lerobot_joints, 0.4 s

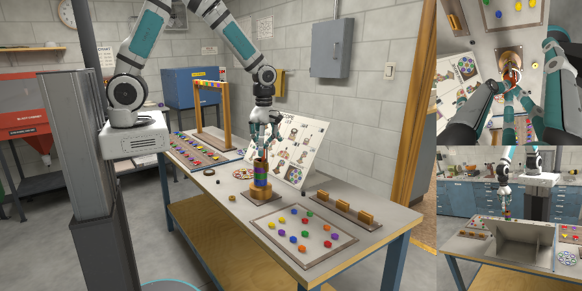R joints 5 23 118 0 40 -137, 510 -42 214, -2 0 -100, -67 74 1, 2, tips 0 -7 147, 89 -29 146, 6 7 148, -7 8 148, -95 -31 143. Torso joints 806. Base. Camera 121 -896 535, 23 92 -32, 96 -26 -6
{"j1.pos": 5.3, "j2.pos": 23.1, "j3.pos": 118.4, "j4.pos": -0.4, "j5.pos": 39.9, "j6.pos": -137.1, "grip.pos": 1, "thumb_x.pos": 0.0, "thumb_y.pos": -7.4, "thumb_z.pos": 146.6, "index_x.pos": 89.2, "index_y.pos": -29.1, "index_z.pos": 145.5, "middle_x.pos": 5.9, "middle_y.pos": 7.2, "middle_z.pos": 148.1, "ring_x.pos": -6.8, "ring_y.pos": 7.7, "ring_z.pos": 147.5, "little_x.pos": -94.7, "little_y.pos": -30.7, "little_z.pos": 143.4, "t1.pos": 806.4, "forward.pos": 0.0, "left.pos": 0.0, "turn_left.pos": 0.0}

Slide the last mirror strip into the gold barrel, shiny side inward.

{"j1.pos": 5.3, "j2.pos": 28.5, "j3.pos": 118.5, "j4.pos": -0.5, "j5.pos": 34.1, "j6.pos": -137.0, "grip.pos": 0, "thumb_x.pos": 0.0, "thumb_y.pos": -0.8, "thumb_z.pos": 143.1, "index_x.pos": 89.8, "index_y.pos": -29.0, "index_z.pos": 144.8, "middle_x.pos": 0.8, "middle_y.pos": 0.2, "middle_z.pos": 143.7, "ring_x.pos": -1.7, "ring_y.pos": 1.6, "ring_z.pos": 143.7, "little_x.pos": -100.1, "little_y.pos": -32.1, "little_z.pos": 139.6, "t1.pos": 806.5, "forward.pos": 0.0, "left.pos": 0.0, "turn_left.pos": 0.0}
